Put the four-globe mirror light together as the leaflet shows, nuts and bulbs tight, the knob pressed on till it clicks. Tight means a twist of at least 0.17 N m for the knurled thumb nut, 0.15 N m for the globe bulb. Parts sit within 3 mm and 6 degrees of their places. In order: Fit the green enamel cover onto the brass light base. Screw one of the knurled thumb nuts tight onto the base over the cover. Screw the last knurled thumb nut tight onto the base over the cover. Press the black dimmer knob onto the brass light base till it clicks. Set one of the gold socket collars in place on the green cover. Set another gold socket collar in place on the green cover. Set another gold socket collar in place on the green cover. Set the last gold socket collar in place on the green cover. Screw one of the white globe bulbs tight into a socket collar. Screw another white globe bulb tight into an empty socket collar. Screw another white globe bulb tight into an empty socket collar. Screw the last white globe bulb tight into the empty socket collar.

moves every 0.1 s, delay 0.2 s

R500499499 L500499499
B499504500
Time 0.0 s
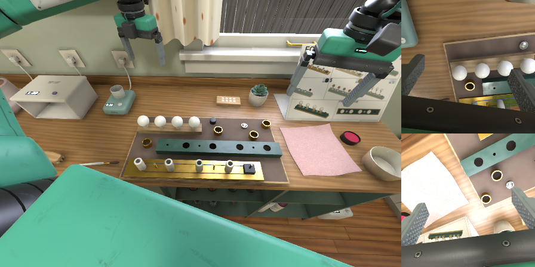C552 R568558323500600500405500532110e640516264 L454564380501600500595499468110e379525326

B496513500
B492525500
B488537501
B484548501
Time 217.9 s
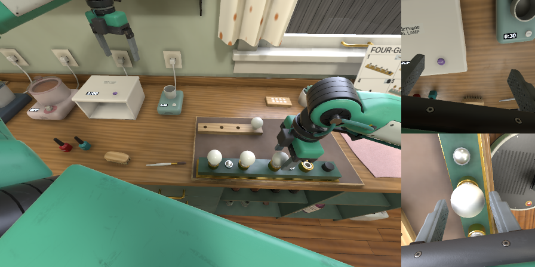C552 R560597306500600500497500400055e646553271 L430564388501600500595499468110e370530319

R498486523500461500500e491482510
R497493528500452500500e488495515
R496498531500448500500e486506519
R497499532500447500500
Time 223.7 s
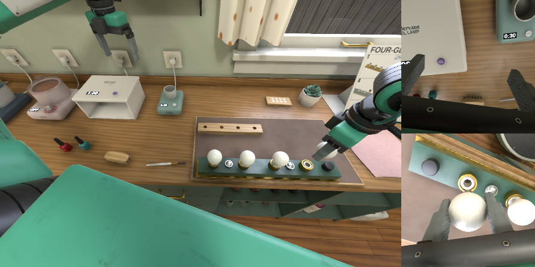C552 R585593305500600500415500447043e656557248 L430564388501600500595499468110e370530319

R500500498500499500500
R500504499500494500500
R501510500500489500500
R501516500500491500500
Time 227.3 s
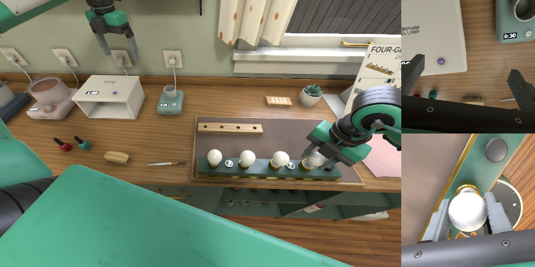C552 R586606306500600500543500410043e657562246 L430564388501600500595499468110e370530319

R499502499501558501500
R499502499501537500500
R500502499500515500500
hold
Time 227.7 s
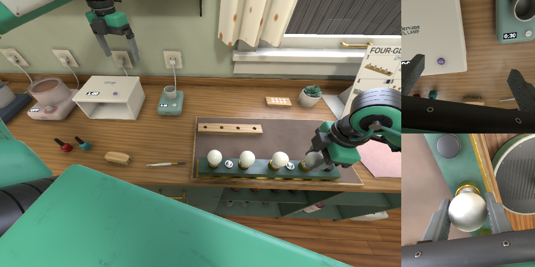C552 R586607306500600500470500405043e657563246 L430564388501600500595499468110e370530319

hold
R500502499500500500512
hold
hold
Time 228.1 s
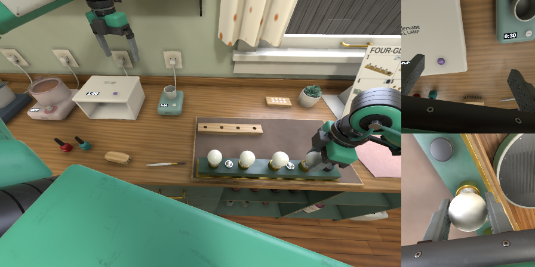C552 R586607306500600500467500406049e657563246 L430564388501600500595499468110e370530319

hold
R499499498501496500500
R500499498500475500500
R500499499500453500500e500498501
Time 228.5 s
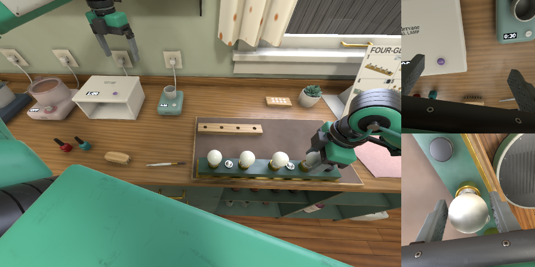C552 R585608305500600500469500405055e657564246 L430564388501600500595499468110e370530319

R500499500500441500500
R500499499500438500500
R500499499500438500500
R500499498500438500500e499498501
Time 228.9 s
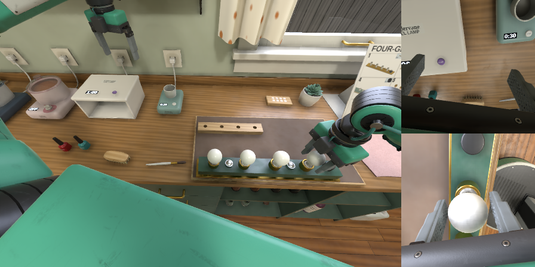C552 R585606305500600500553500415055e657562246 L430563388501600500595499468110e370530319

R501499499500438499500
R501499499500438499500
R500500499499438500500
R500499499499438500500e499498502
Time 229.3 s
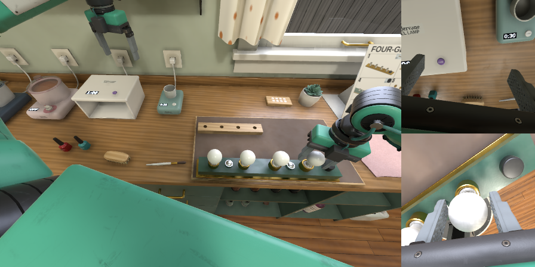C552 R586606305501600500597499477055e657562246 L430563388501600500595499468110e370530319

R500499499500438500500
R500498499500438500500
R500499498500438500500
R500499499500438500500e500499500
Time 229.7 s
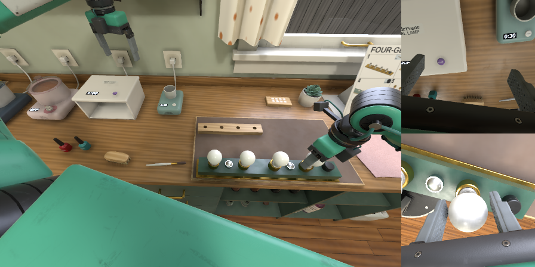C552 R585607305500600500579500561055e657563246 L430564388501600500595499468110e370530319

R500499499500438500500
R500499499500438500500
R500499499499438500500
R500499499499438500500e499499503
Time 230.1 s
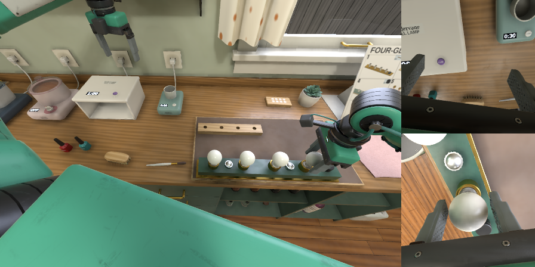C552 R585607305500600500490500600055e657563246 L430564388501600500595499468110e370530319

R500499499500438500500
R501499499500441500500
R501499499500453499500
R500500499500468500482
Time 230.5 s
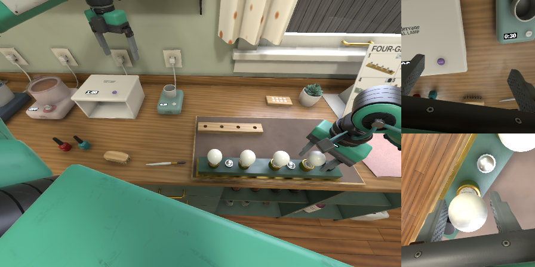C552 R585605305500600500424500565055e657562246 L430563388501600500595499468110e370530319

R500499499500484500500
R500499499
hold
R500499499500504500500
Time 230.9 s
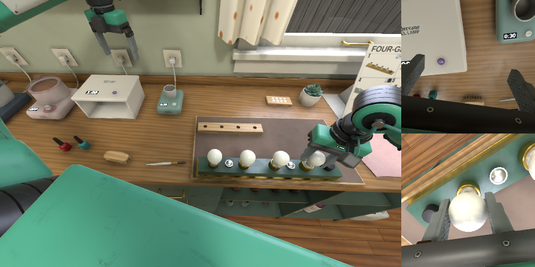C552 R585606305500600500408500540043e657562246 L430563388501600500595499468110e370530319

R500499499500523500500e500496501
R500499499500545500500
R500499499500556500500
R500499499501558500500
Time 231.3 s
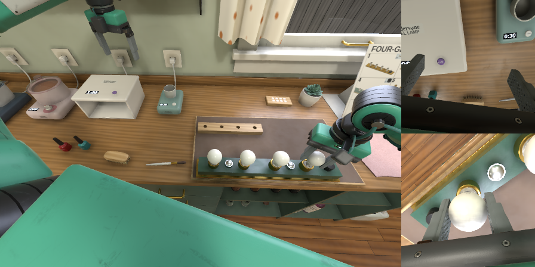C552 R585606305500600500433500574043e657562246 L430563388501600500595499468110e370530319

R500499499501559500500
R500499499501559500500
R500499499501559500500e501498499
R500499499501558500500
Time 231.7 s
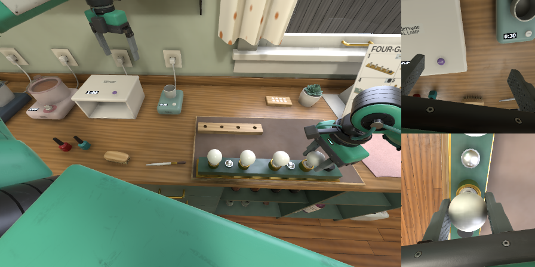C552 R585606305500600500500500600043e657563246 L430563388501600500595499468110e370530319

R500499499501558500500
R500499499501559500500
R500499499501559500500e500499501
R500499499501559500500
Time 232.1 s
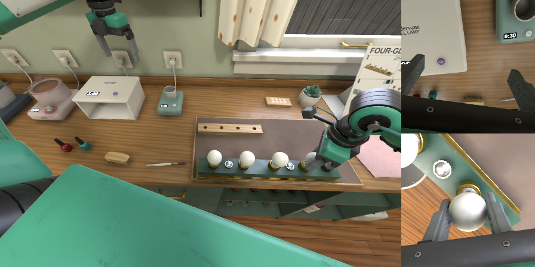C552 R585607305500600499581501558043e657564246 L430565388501600500595499468110e370530319

R500499499501558500500
R500499498501558500500
R500499498501559500500
R500499498500559500500e500498500
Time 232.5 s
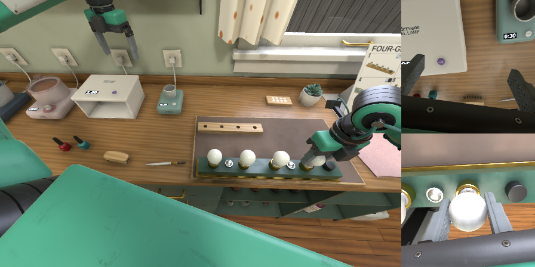C552 R585606305500600500599500489043e657562246 L430563388501600500595499468110e370529319

R500499498500559500500
R500499498500558500500
R500499499500558500500
R500499499500559500500e499499503
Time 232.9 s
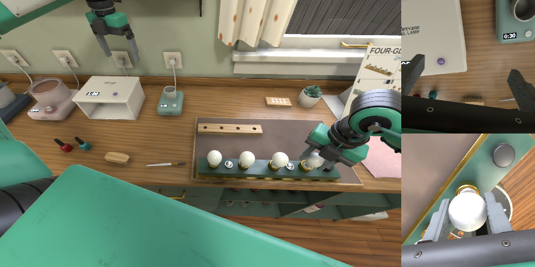C552 R586608305500600500549500413043e657563246 L430565388501600500595499468110e370530319

R500499499501559500500
R500499499501555500500
R500499499501535500500
R500499499501514500500
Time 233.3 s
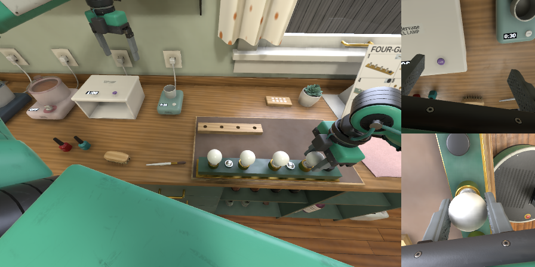C552 R586607305500600500479500402043e657562246 L430564388501600500595499468110e370530319

hold
hold
R500499499501500500512
hold
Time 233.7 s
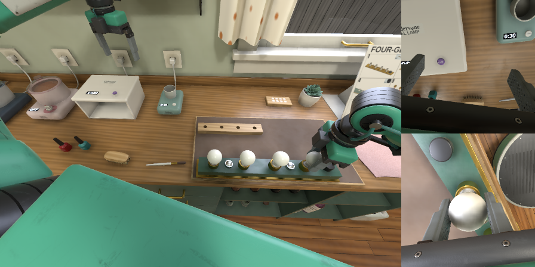C552 R586607305500600500467500406043e657563246 L430564388501600500595499468110e370530319

hold
hold
R500500499500495500500
R500500499500475500500
